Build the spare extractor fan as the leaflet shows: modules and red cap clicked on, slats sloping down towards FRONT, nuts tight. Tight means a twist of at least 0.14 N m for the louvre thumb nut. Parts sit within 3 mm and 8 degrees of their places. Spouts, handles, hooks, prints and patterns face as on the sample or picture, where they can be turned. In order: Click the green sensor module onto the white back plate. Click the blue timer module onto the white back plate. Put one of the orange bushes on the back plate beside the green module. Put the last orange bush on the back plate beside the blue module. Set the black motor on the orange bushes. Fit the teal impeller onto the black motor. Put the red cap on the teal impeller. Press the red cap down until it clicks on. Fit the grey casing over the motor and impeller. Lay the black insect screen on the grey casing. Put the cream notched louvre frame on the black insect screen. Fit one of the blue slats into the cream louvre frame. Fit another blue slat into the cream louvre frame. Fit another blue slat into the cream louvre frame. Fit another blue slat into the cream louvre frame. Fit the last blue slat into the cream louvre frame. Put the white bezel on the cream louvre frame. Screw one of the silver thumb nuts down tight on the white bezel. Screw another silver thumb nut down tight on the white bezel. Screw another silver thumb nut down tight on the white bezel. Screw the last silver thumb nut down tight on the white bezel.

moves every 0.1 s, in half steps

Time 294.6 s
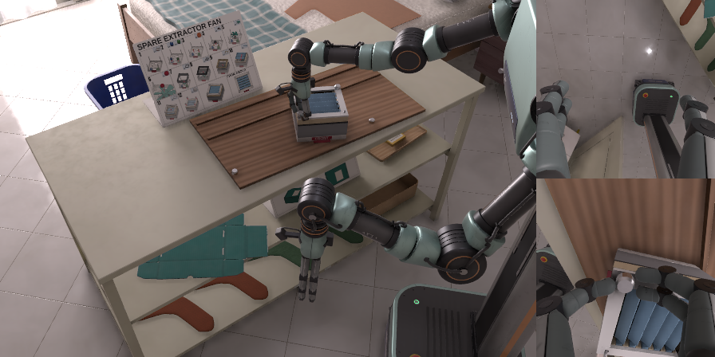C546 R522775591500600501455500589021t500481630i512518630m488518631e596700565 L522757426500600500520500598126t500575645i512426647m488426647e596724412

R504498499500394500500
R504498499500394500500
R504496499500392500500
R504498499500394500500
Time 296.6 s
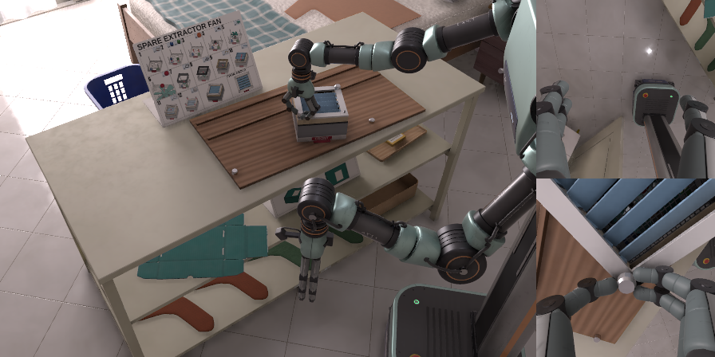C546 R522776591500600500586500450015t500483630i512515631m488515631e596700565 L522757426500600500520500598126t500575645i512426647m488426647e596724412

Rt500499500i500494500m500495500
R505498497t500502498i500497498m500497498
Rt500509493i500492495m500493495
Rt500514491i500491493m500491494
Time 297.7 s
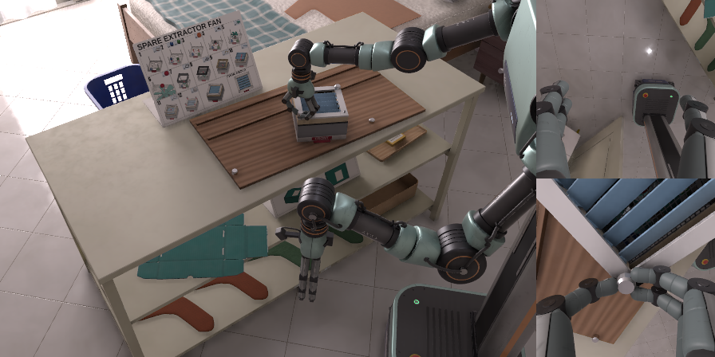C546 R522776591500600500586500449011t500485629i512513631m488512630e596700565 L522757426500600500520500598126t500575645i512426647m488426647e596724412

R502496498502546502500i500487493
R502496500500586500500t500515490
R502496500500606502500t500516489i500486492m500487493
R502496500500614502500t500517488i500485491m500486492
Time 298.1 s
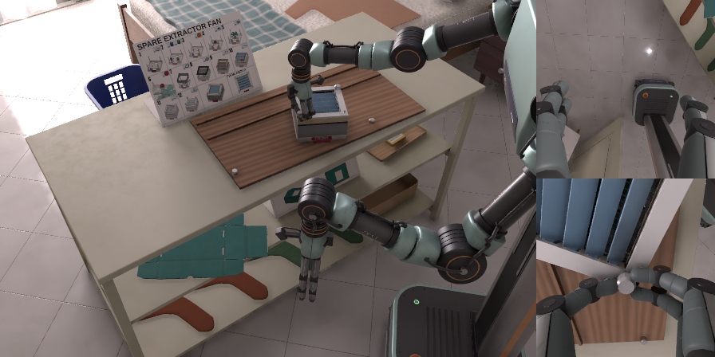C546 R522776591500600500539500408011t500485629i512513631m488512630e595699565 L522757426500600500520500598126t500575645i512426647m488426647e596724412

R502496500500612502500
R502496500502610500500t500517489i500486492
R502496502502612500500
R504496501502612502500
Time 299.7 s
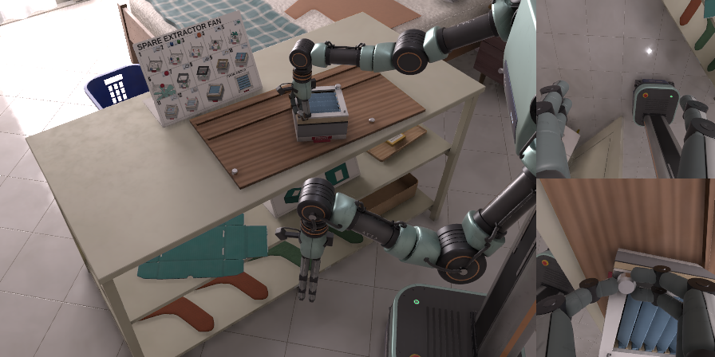C546 R522776591500600501478499598011t500485629i512513631m488513630e597701565 L522757426500600500520500598126t500575645i512426647m488426647e596724412

R505496497500610500500
R503494497498610500500
R503494497498614500500
R503494497500612500500
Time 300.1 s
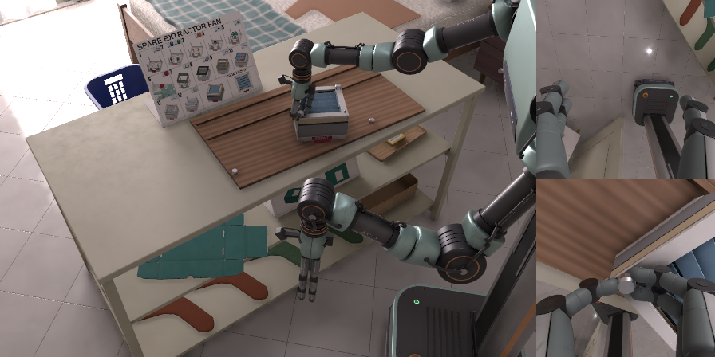C546 R522776591500600501557499582011t500485629i512513631m488513631e596701565 L522757426500600500520500598126t500575645i512426647m488426647e596724412

R503496497500612502500
R503496497498610502500
R503494497498614502500t500515490i500487492m500487493
R502494498500606502500
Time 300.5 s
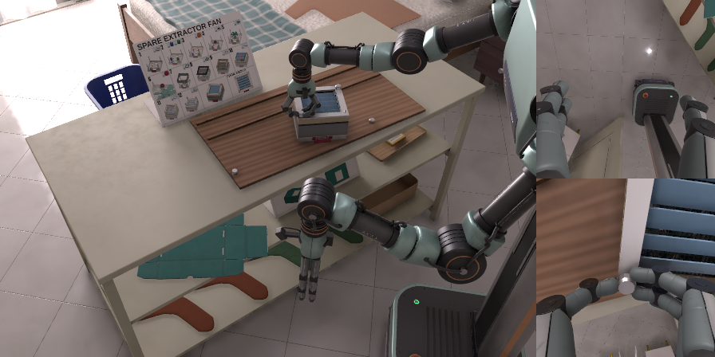C546 R522776591500600501597500525011t500485629i512513631m488514631e596701565 L522757426500600500520500598126t500575645i512426647m488426647e596724412

R501496496500568500500
Rm500486492
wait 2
Rt500512493i500491494m500489494
Rt500504498i500497498m500496498
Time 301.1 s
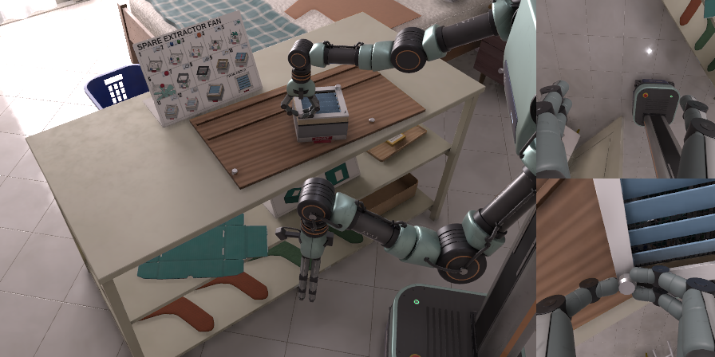C546 R522776591501600500600499496012t500485629i512513631m488514631e595699565 L522757426500600500520500598126t500575645i512426647m488426647e596724412

Rt500499500i500501500m500501500
R504496499500502502500t500498500i500502500m500502500
Rt500496500i500503500m500503500
R504496499t500496500i500504500m500504500
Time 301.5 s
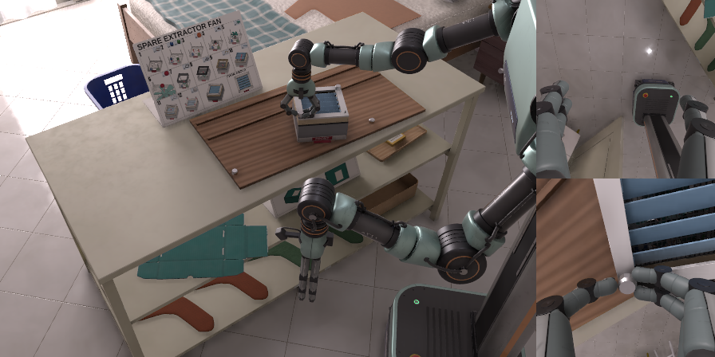C546 R522776591500600500600500495017t500482630i512515631m488517631e596700565 L522757426500600500520500598126t500575645i512426647m488426647e596724412

Rm500503500
Ri500504500
Ri500502500
hold
R506496499500492500500t500501500i500500499
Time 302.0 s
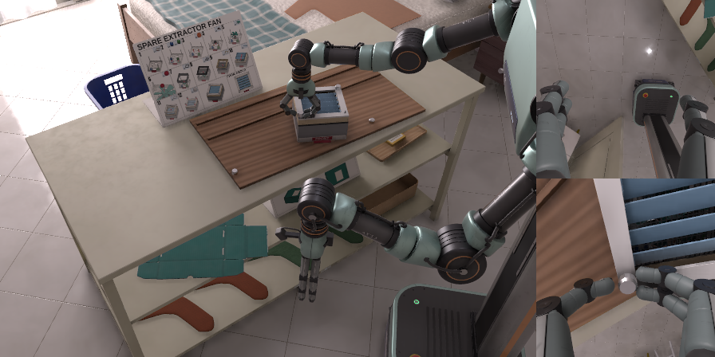C546 R522776591500600500600500496022t500480630i512519631m488519631e596700565 L522757426500600500520500598126t500575645i512426647m488426647e596724412

R506494499500456500500t500501500
R508494500500418500500
R508494500500400500500
R506496499500396500500
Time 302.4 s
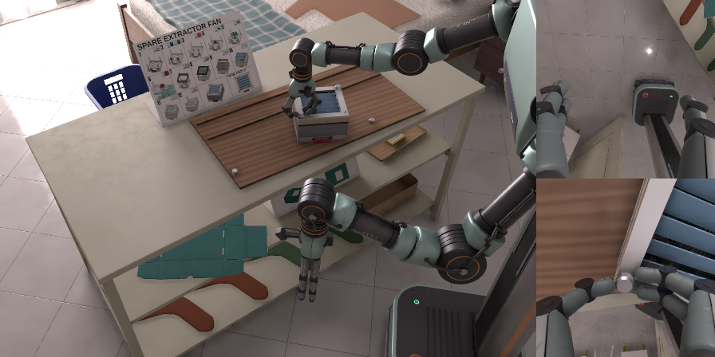C546 R523775591500600501585500553022t500480630i512519630m488519631e597702565 L522757426500600500520500598126t500575645i512426647m488426647e596724412

R506498499500396500500
R506498499500394500500
R506500499500394500500
R504500499500404500500i500496500m500495500
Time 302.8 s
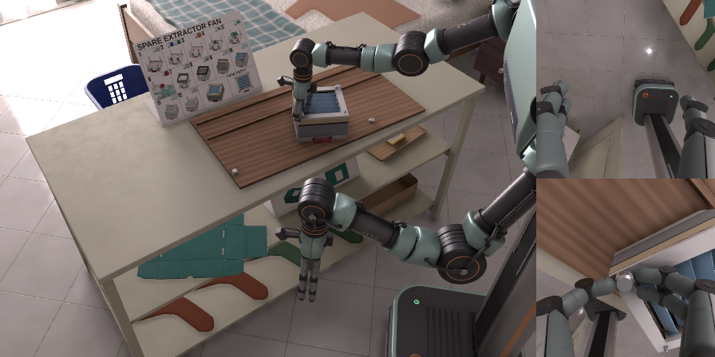C546 R523776591500600501524500597022t500480630i512518630m488519631e598702565 L522757426500600500520500598126t500575645i512426647m488426647e596724412

R504500499500438500500i500495500
R504498499500478500500m500494500
Ri500495500m500494500
Ri500495500m500494500
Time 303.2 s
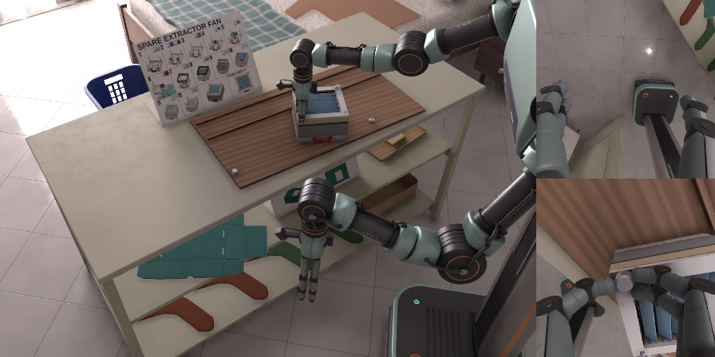C546 R523776591500600501506499600016t500480630i512514631m488512631e597702565 L522757426500600500520500598126t500575645i512426647m488426647e596724412

Ri500501500m500494500
Ri500501500m500494500
Rt500501499i500499499m500497499
Rt500508497i500493497m500496497
Rt500513493i500488494m500493494
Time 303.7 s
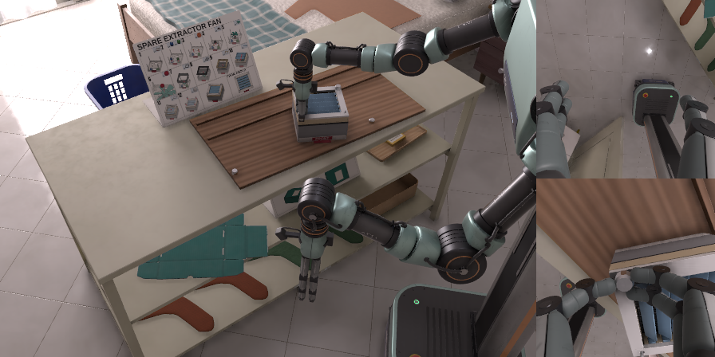C546 R523776591500600500506500600012t500481629i512513631m488508631e597702565 L522757426500600500520500598126t500575645i512426647m488426647e596724412

Rt500514493i500488494m500491494
hold
Rt500513493i500486494m500491495
Ri500486493
hold
R502496500500506500500
R502496498500544500500
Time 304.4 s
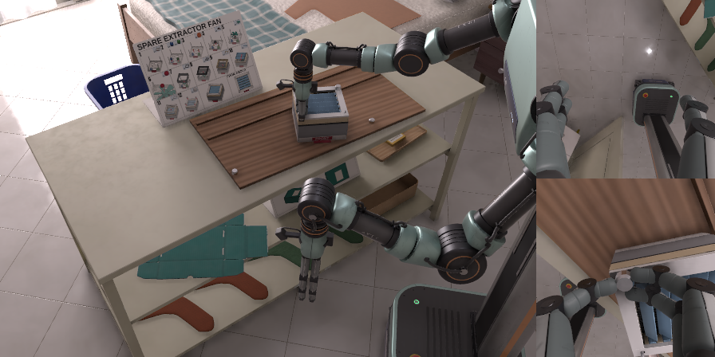C546 R523776591500600501508499600010t500483629i512513631m488506630e598702565 L522757426500600500520500598126t500575645i512426647m488426647e596724412

R502496498500584500500t500515491i500485492m500490494
R503498497498606500500t500516490i500484491m500488493
R503498497498604500500t500518488i500483489m500487491
R503498497500580500500t500519487i500482489m500486490
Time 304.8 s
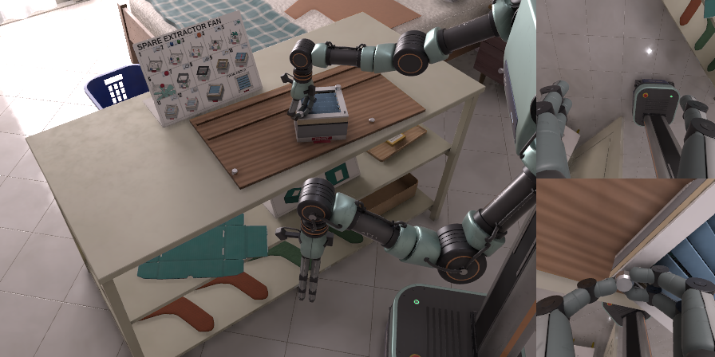C546 R523776591500600500568500573010t500483630i512512631m488508631e597702565 L522757426500600500520500598126t500575645i512426647m488426647e596724412

R504498499500476500500m500485490
hold
hold
hold
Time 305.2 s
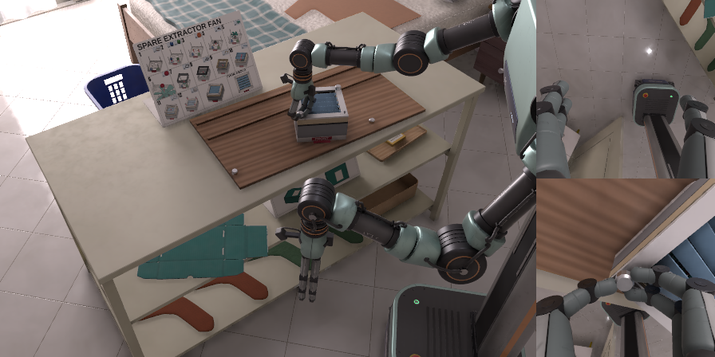C546 R523776591500600501560499580009t500483629i512513631m488506630e597702565 L522757426500600500520500598126t500575645i512426647m488426647e596724412

Ri500481488m500488491
Rt500513492i500487493m500492495
Rt500503499i500497499m500498499
Rt500499500i500501500m500501500
Rt500497500i500502500m500503500
Rt500496500i500504500m500504500
Rt500495500i500505500m500507500
